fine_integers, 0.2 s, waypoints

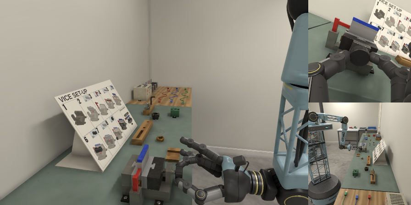R 328 569 63, 76 65 0, 61 -71 34, 32, tips 0 -29 175, 30 102 173, 0 27 177, -30 102 173. Base. Camera 22 910 401, 76 -59 -26, -61 -79 0
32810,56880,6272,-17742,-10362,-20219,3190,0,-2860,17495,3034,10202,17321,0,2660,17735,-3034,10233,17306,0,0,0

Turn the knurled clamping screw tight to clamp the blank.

32858,56775,6250,-17821,-9417,-19596,1736,0,-491,16605,3034,9846,17497,0,-938,16099,-3034,9911,17470,6,0,-4
